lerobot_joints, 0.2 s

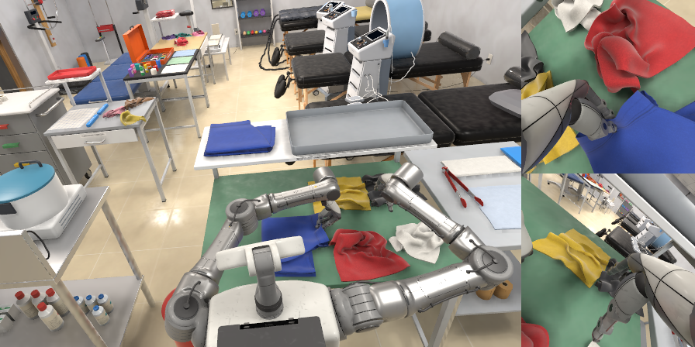R joints 21 89 -1 120 75 -73 37, 578 -485 132, 8 0 -100, 100 1 8, 104, tips 9 -10 133, 25 113 135, 7 113 136, -11 113 132. L joints 99 -1 -67 64 91 -90 -7, 558 -231 33, 1 53 -85, 2 85 53, 0, tips 16 -38 135, 25 -53 135, 4 -52 136, -11 -51 132. Torso joints 462. Base. Camera -443 -31 1028, 82 2 -57, -5 -99 -10
{"right_j1.pos": 21.5, "right_j2.pos": 88.9, "right_j3.pos": -1.0, "right_j4.pos": 119.8, "right_j5.pos": 74.7, "right_j6.pos": -72.9, "right_j7.pos": 37.3, "right_grip.pos": 100, "right_thumb_x.pos": 8.7, "right_thumb_y.pos": -10.1, "right_thumb_z.pos": 133.0, "right_index_x.pos": 25.0, "right_index_y.pos": 112.6, "right_index_z.pos": 134.8, "right_middle_x.pos": 6.7, "right_middle_y.pos": 112.8, "right_middle_z.pos": 135.6, "right_ring_x.pos": -11.5, "right_ring_y.pos": 113.0, "right_ring_z.pos": 131.8, "left_j1.pos": 99.1, "left_j2.pos": -0.8, "left_j3.pos": -66.7, "left_j4.pos": 64.2, "left_j5.pos": 91.3, "left_j6.pos": -89.9, "left_j7.pos": -7.2, "left_grip.pos": 0, "left_thumb_x.pos": 16.4, "left_thumb_y.pos": -38.2, "left_thumb_z.pos": 135.2, "left_index_x.pos": 24.8, "left_index_y.pos": -52.7, "left_index_z.pos": 135.2, "left_middle_x.pos": 3.8, "left_middle_y.pos": -52.1, "left_middle_z.pos": 135.5, "left_ring_x.pos": -11.4, "left_ring_y.pos": -51.4, "left_ring_z.pos": 131.7, "t1.pos": 462.1, "forward.pos": 0.0, "left.pos": 0.0, "turn_left.pos": 0.0}

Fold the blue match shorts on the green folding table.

{"right_j1.pos": 21.5, "right_j2.pos": 88.9, "right_j3.pos": -1.0, "right_j4.pos": 119.8, "right_j5.pos": 74.7, "right_j6.pos": -72.9, "right_j7.pos": 37.3, "right_grip.pos": 100, "right_thumb_x.pos": 8.9, "right_thumb_y.pos": -10.2, "right_thumb_z.pos": 133.2, "right_index_x.pos": 25.0, "right_index_y.pos": 112.3, "right_index_z.pos": 135.0, "right_middle_x.pos": 7.1, "right_middle_y.pos": 112.2, "right_middle_z.pos": 135.3, "right_ring_x.pos": -11.5, "right_ring_y.pos": 113.1, "right_ring_z.pos": 131.7, "left_j1.pos": 99.2, "left_j2.pos": -0.8, "left_j3.pos": -66.7, "left_j4.pos": 64.1, "left_j5.pos": 91.3, "left_j6.pos": -89.9, "left_j7.pos": -7.2, "left_grip.pos": 3, "left_thumb_x.pos": 15.4, "left_thumb_y.pos": -37.2, "left_thumb_z.pos": 132.7, "left_index_x.pos": 24.7, "left_index_y.pos": -64.3, "left_index_z.pos": 135.7, "left_middle_x.pos": 6.0, "left_middle_y.pos": -68.2, "left_middle_z.pos": 136.5, "left_ring_x.pos": -11.4, "left_ring_y.pos": -68.8, "left_ring_z.pos": 131.6, "t1.pos": 462.1, "forward.pos": 0.1, "left.pos": 0.1, "turn_left.pos": 0.0}
